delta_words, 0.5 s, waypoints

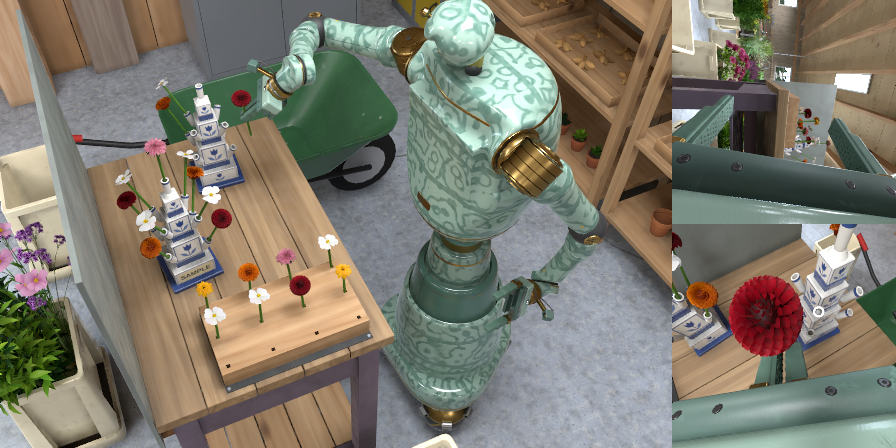R -266 1169 1413, -71 70 5, -4 -11 99, 5. L 375 1546 1043, -80 -17 -58, 8 -98 19, 110. Base. Camera 2330, -2 75 66, 100 3 0

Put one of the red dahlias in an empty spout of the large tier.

R right 1 near 1 tipaway 0 open 1 L right 1 near 1 tipaway 0 B502488457
